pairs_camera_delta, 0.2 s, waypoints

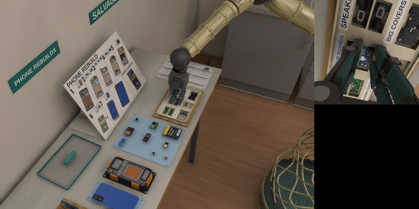R 96 -31 1485, 0 71 70, 92 29 -28, 24. Base. Camera 1904, 0 -71 -70

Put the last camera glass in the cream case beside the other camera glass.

position x=+3 y=-12 z=-6 rotation rx=+0.0 ry=-0.1 rz=+0.0 grip=+11 | base forward=+0 left=+0 turn_left=+0.0
